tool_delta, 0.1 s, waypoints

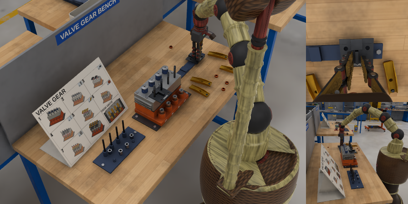R 215 1409 1700, 0 100 1, 59 0 81, 20. Base. Camera 1451, -2 72 69, 100 2 0

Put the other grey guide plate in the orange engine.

R500500499500500500480 B501499500
